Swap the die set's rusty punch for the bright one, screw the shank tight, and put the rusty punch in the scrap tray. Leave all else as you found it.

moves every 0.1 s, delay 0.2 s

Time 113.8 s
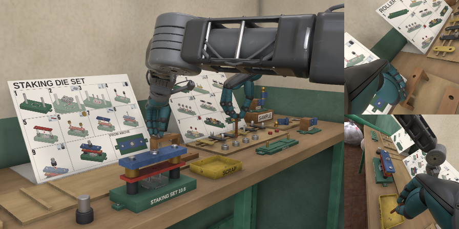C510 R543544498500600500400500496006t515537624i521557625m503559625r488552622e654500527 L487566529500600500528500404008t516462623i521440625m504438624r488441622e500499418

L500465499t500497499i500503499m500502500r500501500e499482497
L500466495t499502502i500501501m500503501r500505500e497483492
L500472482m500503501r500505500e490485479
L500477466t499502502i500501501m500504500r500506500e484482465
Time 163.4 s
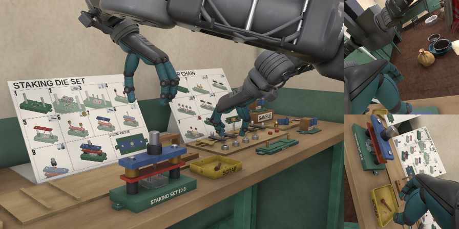C510 R539554492510593535404500528039t515520624i521574625m504574625r487575621e630499519 L483527440500600500408500539060t515491624i521416625m504416625r487415621e488480370

R503496499
hold
hold
hold
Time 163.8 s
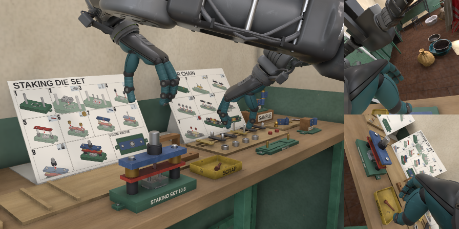C510 R542549490506596525404499527040t515519624i521574625m504574625r487575621e639498523 L483526440500600500408500539060t515491624i521416625m504416625r487415621e488480370

hold
hold
hold
hold
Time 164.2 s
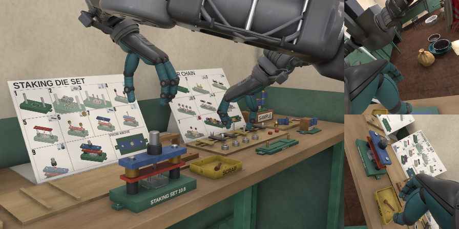C510 R542549490507596526404500527040t515519624i521574625m504574625r487575621e639498523 L483526440500600500408500539060t515491624i521416625m504416625r487415621e488480370

hold
hold
hold
hold
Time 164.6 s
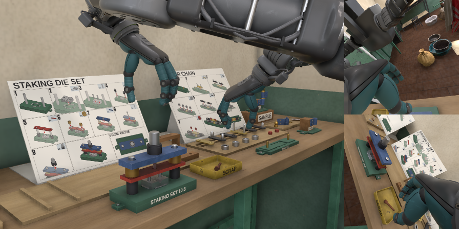C510 R542549490507596526404500527040t515519624i521574625m504574625r487575621e639498523 L483526440500600500408500539060t515491624i521416625m504416625r487415621e488480370

done
